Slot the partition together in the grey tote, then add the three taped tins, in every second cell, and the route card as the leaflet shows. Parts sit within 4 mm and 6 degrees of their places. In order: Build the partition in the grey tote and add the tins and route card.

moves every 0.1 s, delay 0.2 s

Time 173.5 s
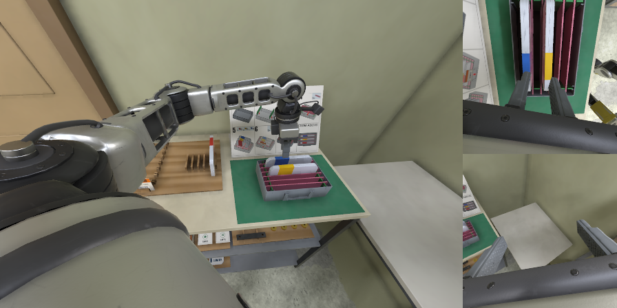C543 R619487239554550568584460462110e591503144 L544588348518598497483500401030e463543341 E542543

L468491511500519501500
L467492511500519500500
L467493511500520500500
L467494511500520500500
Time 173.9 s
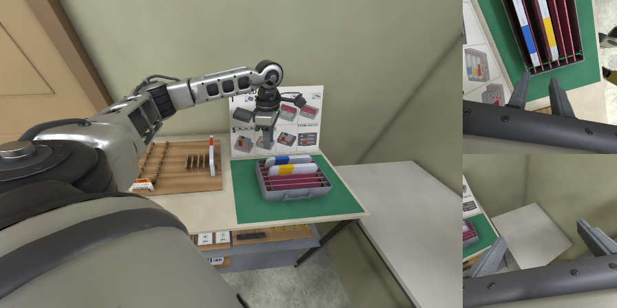C543 R619487239554550568584460462110e591503144 L530583353516598492456500410030e452540341 E542543

L468495511499519500500
L467496511500519501500
L467497511500519501500
L467498511500520500500
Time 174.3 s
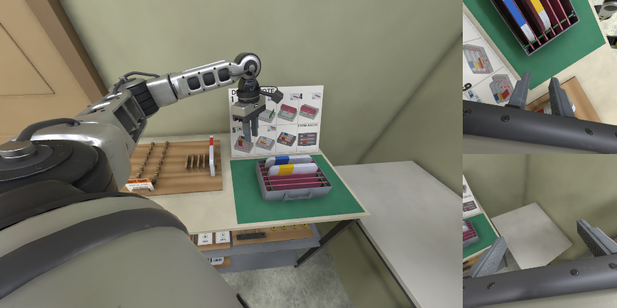C543 R619487239554550568584460462110e591503144 L516580357513598488432500427030e441538340 E542543

L467500512500520500500
L467502512500519500500
L468504511500519500500
L468508511500520500500
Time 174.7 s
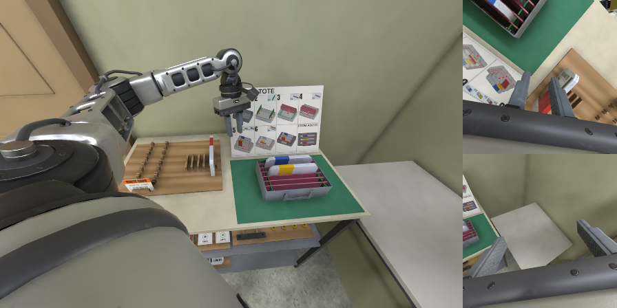C543 R619487239554550568584460462110e591503144 L501579362509598485414500450030e433537337 E542543

L468511512500519500500
L470518511500517501500
L475523509500514501500
L485524505500510500500
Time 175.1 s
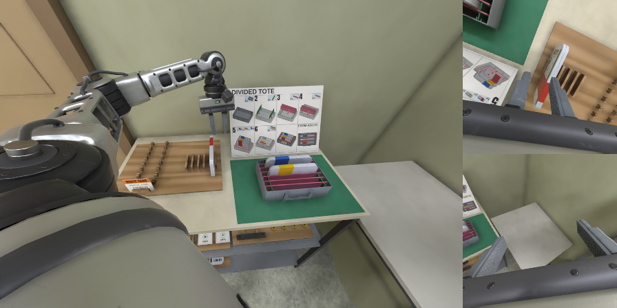C543 R619487239554550568584460462110e591503144 L487582367505598483403500476030e427536334 E542543

L492521502501505500500
L497513501
hold
L501500500500500500500
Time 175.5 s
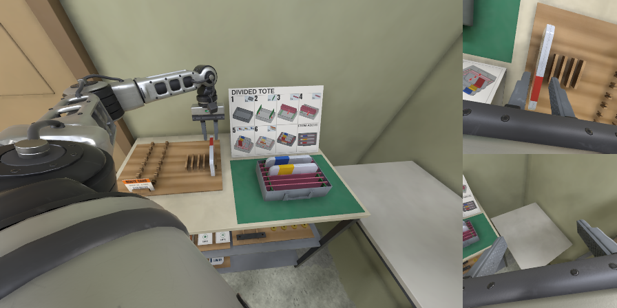C543 R619487239554550568584460462110e591503144 L480592370502598482400500491030e424538333 E542543

hold
hold
hold
L500506500
L499513500
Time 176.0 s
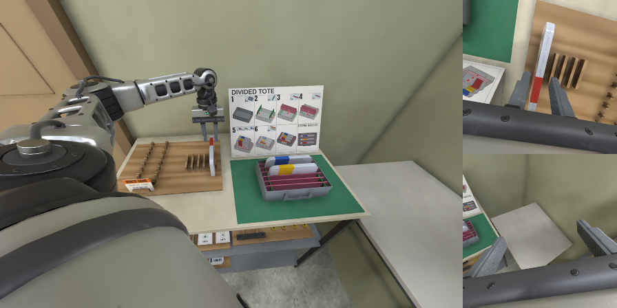C543 R619487239554550568584460462110e591503144 L480593370501598483400500492030e424538333 E542543

L499517500500499500500
L500517500
L500516500
L500515500
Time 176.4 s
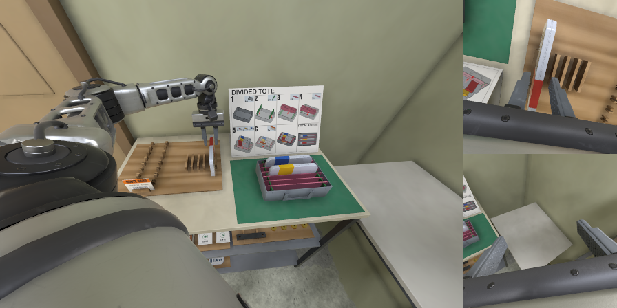C543 R619487239554550567584460462110e591503144 L480598370502598483400500491030e424539332 E542543

L500514500
L500512500
L500507500
hold
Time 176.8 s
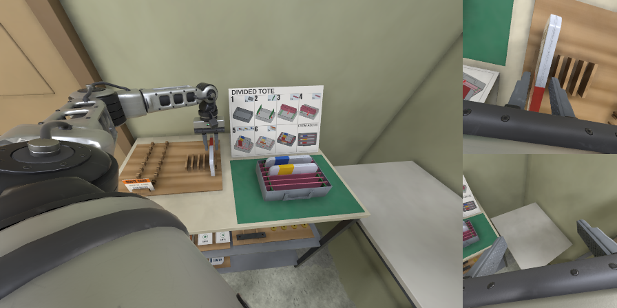C543 R619487239554550568584460462110e591503144 L480605370502598483400500491030e424541333 E542543

hold
L500500500500500500470
hold
hold
hold
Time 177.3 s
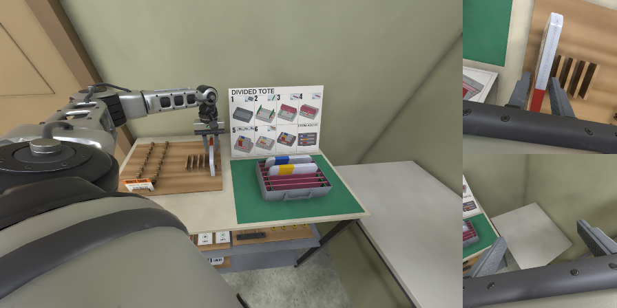C543 R619487239554550568584460462110e591503144 L480606370502598483400500491016e425541333 E542543

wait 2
L500491500
L500481500
L500472500
L502468499500499500500
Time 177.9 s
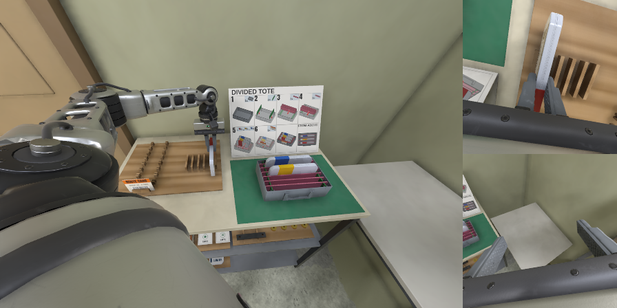C543 R619487239554550567584460462110e591503144 L480605370502598483400500491014e424541332 E542543

L509465496499495500500
L516464492499491500500
L524467489500487500500e507491505
L530471486500483500500e512493507
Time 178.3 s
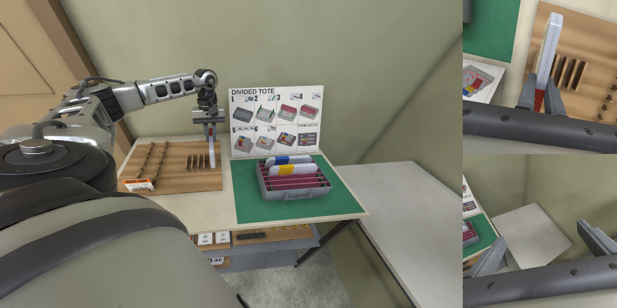C543 R619487239554550567584460462110e591503144 L481592369502598483401500487014e424538333 E542543

L532476485500481500500
L533481484500481500500
L533484484500481500500
L533487484500481500500
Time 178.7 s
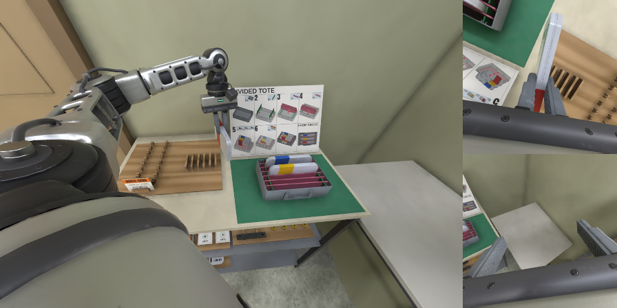C543 R619486239554550567584460462110e591502144 L493578363506598484406500465014e429535335 E542543

L533489485500481500500
L533490485500481500500
L533492485500481499500
L533493485500481499500
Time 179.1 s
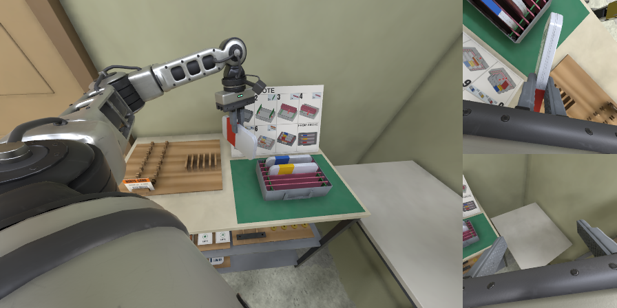C543 R619486239554550567584460462110e591502144 L507573357510599486420500440014e436535338 E542543

L533495484500481500500
L532496484500481500500
L532498485500481500500
L532499485500481500500e525496503
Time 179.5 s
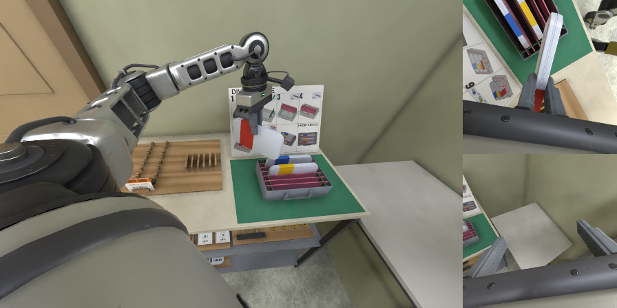C543 R619486239554550567584460462110e591502144 L522570350514599490440500420014e446535341 E542543

L533501485500481500500
L532503485500481499500
L532506485500481499500
L532509485500481500500
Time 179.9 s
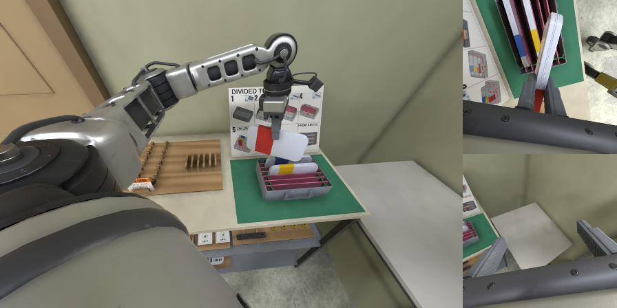C543 R619486239554550567584460462110e591502144 L536569343516599494465500406014e457534342 E542543

L532514485500481500500
L530518486500482500500
L524524489500486500500
L517528491500490499500
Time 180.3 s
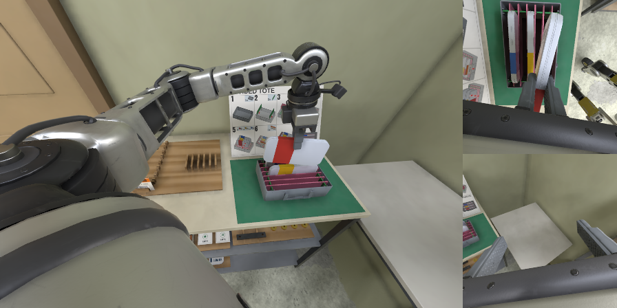C543 R619486239554550567584460462110e591502144 L549574337517599499493500400014e470535342 E542543

L508527495500495499500
L503522498500498500500
L500512500
L500504500
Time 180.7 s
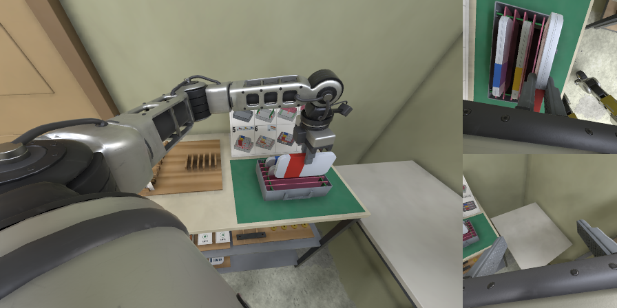C543 R619486239554550567584460462110e591502144 L557585333517599501509500400014e477540340 E542543

hold
hold
L499504500
L499509499
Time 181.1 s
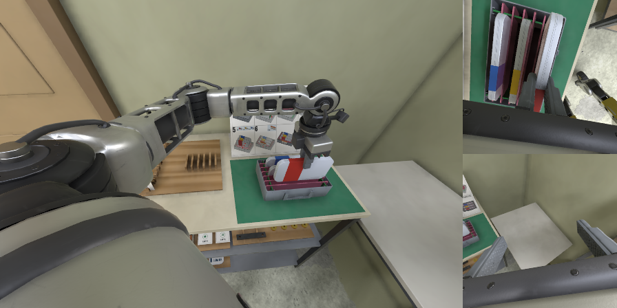C543 R619486239554550567584460462110e591502144 L557588333517599501510500400014e477542340 E542543

L499512499
L500512500
L500513500
L499518500
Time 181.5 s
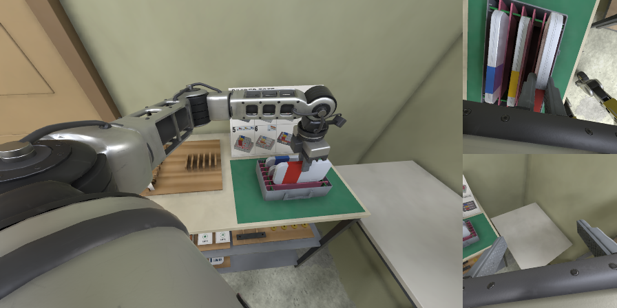C543 R619486239554550568584460462110e591502144 L557592333517599501509500400014e476543340 E542543

L500519501
L500518500
L500518499
L500515500
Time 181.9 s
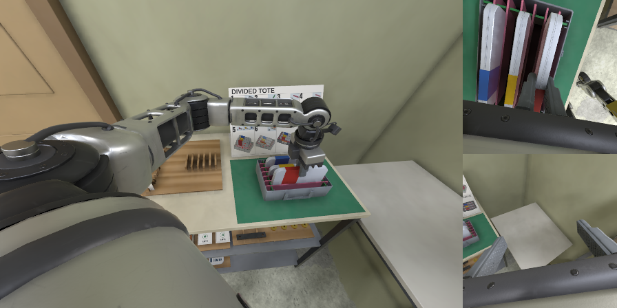C543 R619486239554550568584460462110e591502144 L557599333517599501510500400014e476546339 E542543

L500511500
L500507500
hold
L500501500
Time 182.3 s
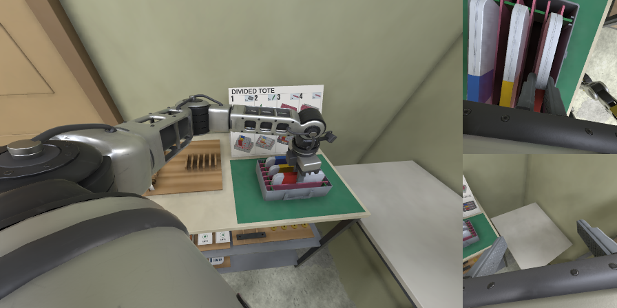C543 R619486239554550567584460462110e591502144 L557605333517599501509500400014e476549338 E542543

hold
hold
L500500500499500500510
L500500500499500500509
hold
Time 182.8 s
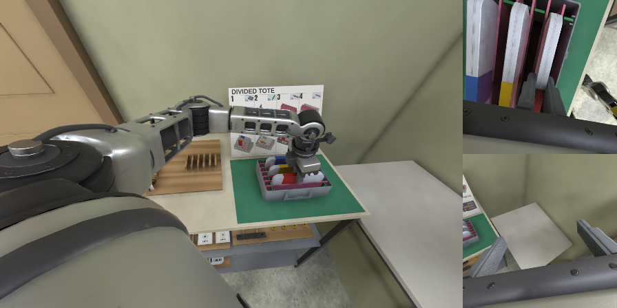C543 R619486239554550567584460462110e591502144 L557606333517599501509500400016e476550338 E542543

hold
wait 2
L500489500
L500479500
L500473500
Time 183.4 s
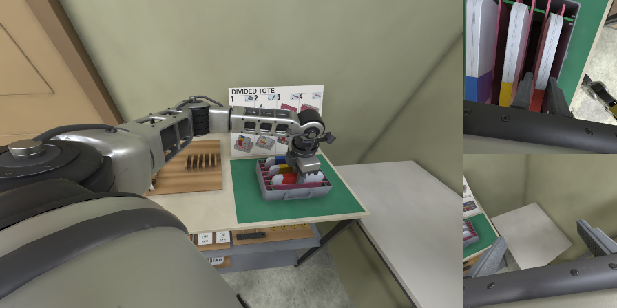C543 R619486239554550568584460462110e591502144 L557605333517599501509499400023e476550338 E542543

L498474500
L490481500
L480490500500500500497
L466496500
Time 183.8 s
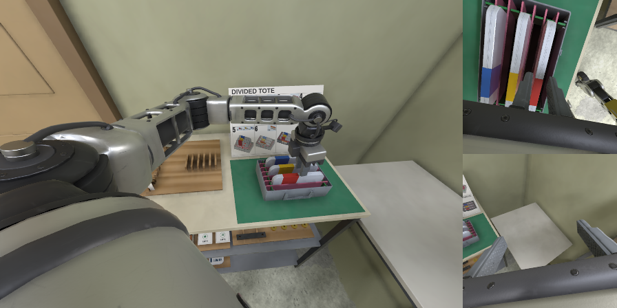C543 R619486239554550568584460462110e591502144 L556594333517599501510499400023e476546339 E542543

L454498500
L448498500
L446499500
L445500500
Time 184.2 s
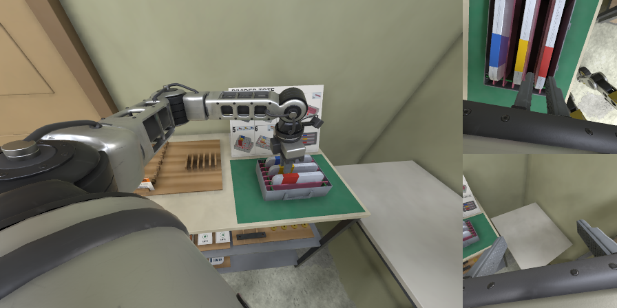C543 R619486239554550568584460462110e591502144 L540592333517598501510499400020e462544341 E542543

L445501500
L445501500499500500500
L445501500
L445501500
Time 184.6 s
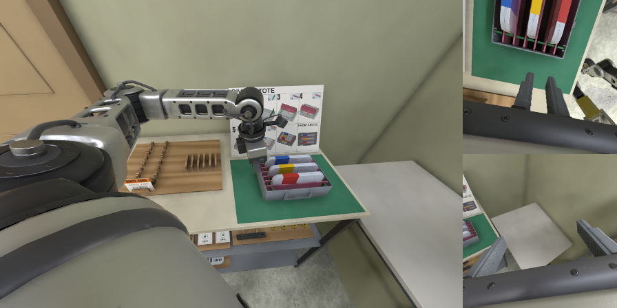C543 R619486239554550568584460462110e591502144 L517592333518598501510499400020e438542338 E542543

L445501500499500501500
L445502500
L445502501
L445502500
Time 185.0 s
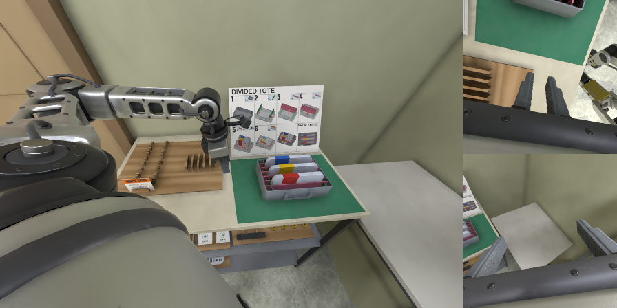C543 R619486239554550568584460462110e591502144 L493593333518598500510498400020e414535327 E542543

L445503500499500500500e465477451
L445503500
L445503501
L445503500
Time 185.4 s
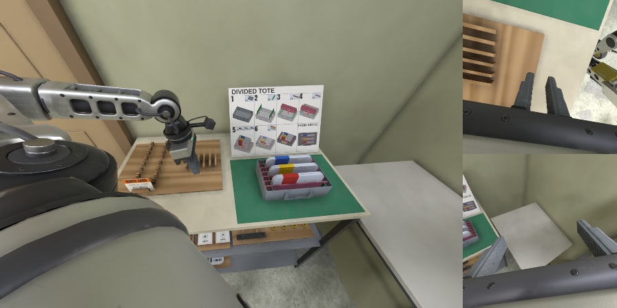C543 R619486239554550568584460462110e591502144 L469594333518598499510498400020e397524307 E542543

L445503500
L445504501e493491463
L445505501499500500500e495496468
L447505500e496497471
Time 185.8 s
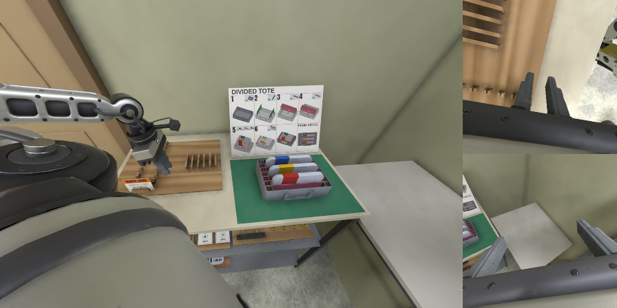C543 R619487239554550568584460462110e591502144 L445595333518598499510497401020e390516287 E542543

L451506500e498499479
L462507500e499501487
L475507500
L488504500
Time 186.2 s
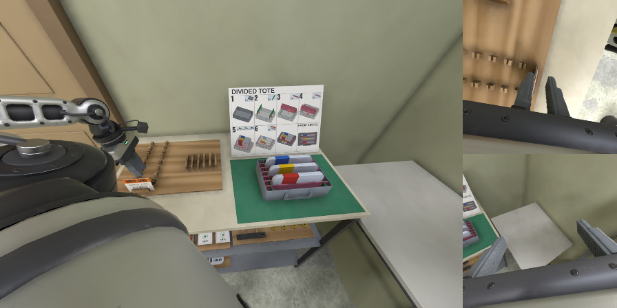C543 R619486239554550568584460462110e591502144 L424598333518598498510496401020e388514274 E542543

hold
hold
hold
hold
L501507501
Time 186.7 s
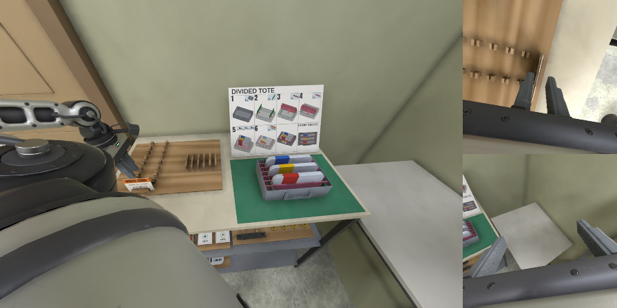C543 R619486239554550568584460462110e591502144 L419599333518598498510497401020e388514272 E542543

L502514501
L502517500
L501516500
L501515500
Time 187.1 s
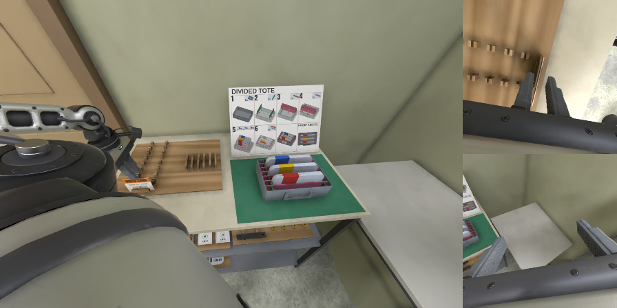C543 R619486239554550567584460462110e591502144 L420603333518598498510496401020e388515274 E542543

L500512500
L500507500
hold
hold
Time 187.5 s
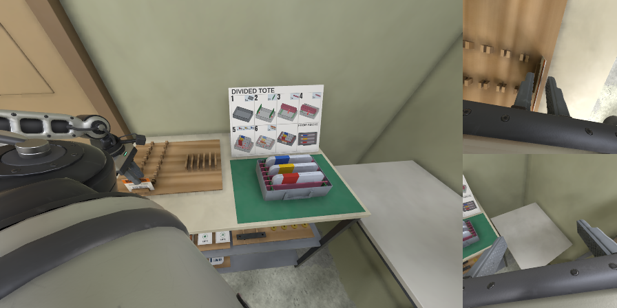C543 R619486239554550568584460462110e591502144 L420608333518598498510496401020e388516277 E542543

L500499500500500501480
hold
hold
L500501500
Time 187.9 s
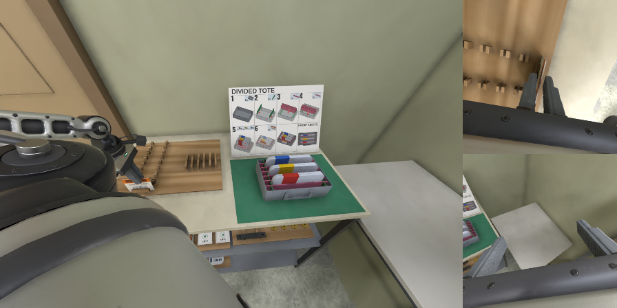C543 R619486239554550568584460462110e591502144 L420609333517599498510497401000e388516277 E542543

hold
hold
L500492500
L500482500e499498490
L501474500
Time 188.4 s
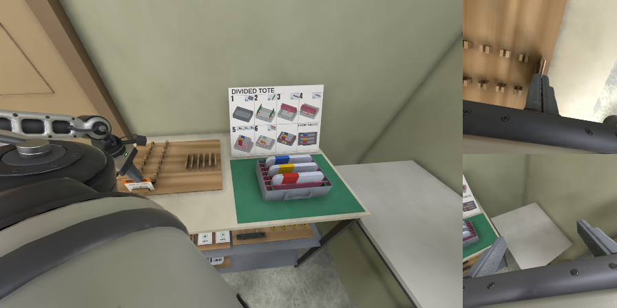C543 R619486239554550568584460462110e591502144 L420608333517599498510496401000e388516277 E542543

L502470501
L509471501
L518472502
L530474504
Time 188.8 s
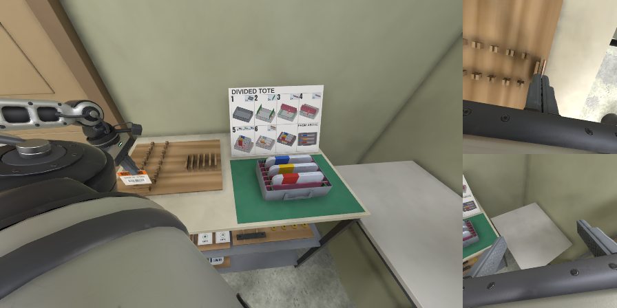C543 R619486239554550567584460462110e591502144 L421597333517599499510497401000e388514273 E542543

L540475505
L547478505e501504522
L551481505501500499500
L554484505
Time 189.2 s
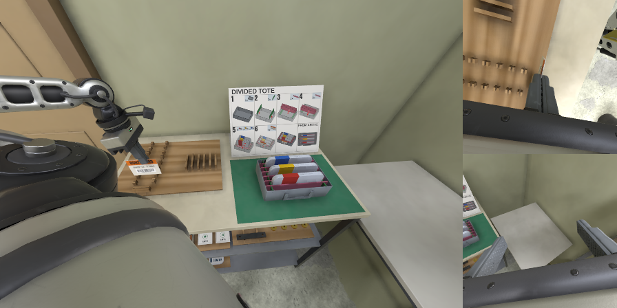C543 R619486239554550567584460462110e591502144 L435586335517599498510497401000e389512276 E542543

L555487504
L555489503
L555491501500500500500
L555492500
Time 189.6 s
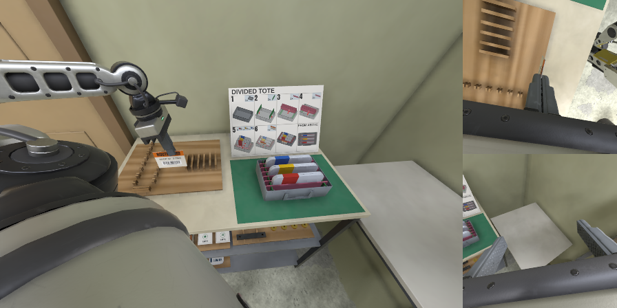C543 R619486239554550567584460462110e591502144 L458579337517599499510498401000e391515291 E542543

L556493500
L556495499
L556497497501500500500
L556497496
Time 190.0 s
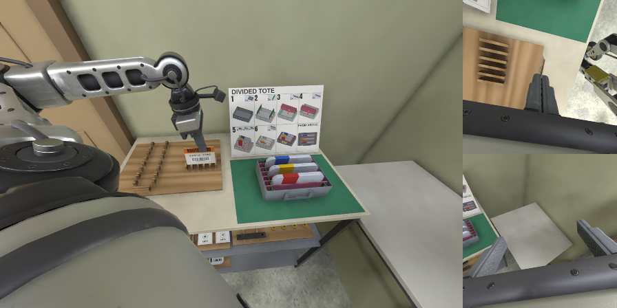C543 R619486239554550567584460462110e591502144 L482576337517599499510498400000e402525314 E542543

L556498495e558525537
L556500494
L556501493
L556503492
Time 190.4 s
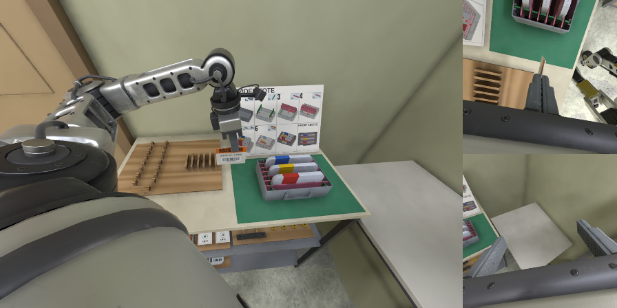C543 R619486239554550567584460462110e591502144 L506574335516599500510498400000e424538333 E542543

L555504491
L555506490501501499500
L554509489
L553513489
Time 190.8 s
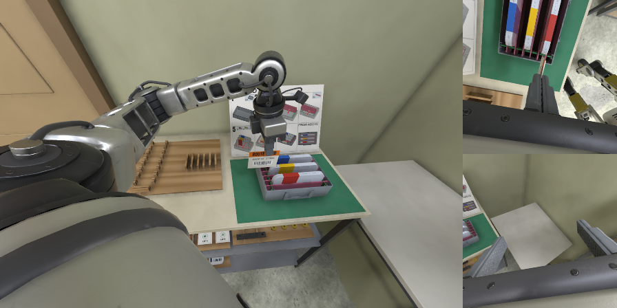C543 R619486239554550567584460462110e591502144 L530576332516599500510498400000e450543341 E542543

L551516489
L545521489
L536525491501500500500
L522525494
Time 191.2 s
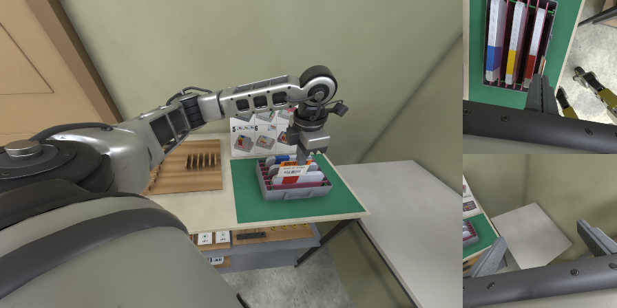C543 R619486239554550567584460462110e591502144 L552581327516599501509499400000e473546340 E542543

L511521497
L503512499
hold
L500500501
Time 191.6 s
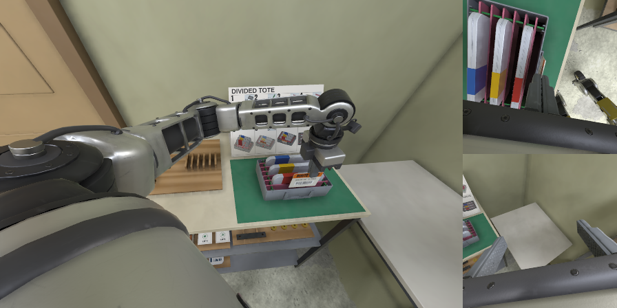C543 R619486239554550567584460462110e591502144 L561591324516599501509500400000e482550336 E542543

hold
L500501500
L500506501
L499510501
L499512501
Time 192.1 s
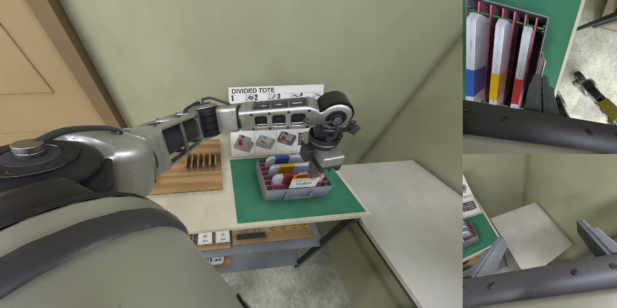C543 R619486239554550568584460462110e591502144 L561591325516599501509500400000e482551336 E542543

L500512500
L500511500
L501511500
L500512500
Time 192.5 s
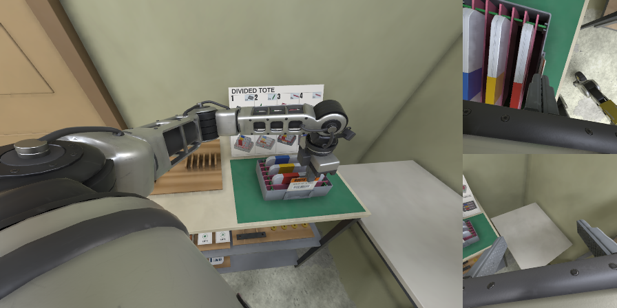C543 R619486239554550568584460462110e591502144 L561597325516599501509500400000e482553336 E542543

L500514500
L500515500
L500514500
L500511500
